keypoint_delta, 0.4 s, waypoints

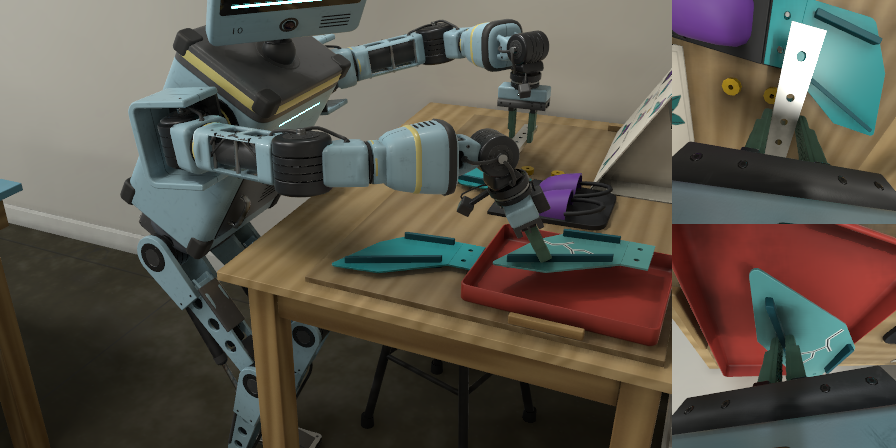R 339 619 1121, 47 88 -3, 6 0 100, 7. L 420 598 1652, 0 100 -1, -89 1 46, 32. Base. Camera 703, -1 44 90, 100 3 0

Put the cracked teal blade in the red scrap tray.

R497501490501499507501499494 L500499499528500487472501516 B500500500
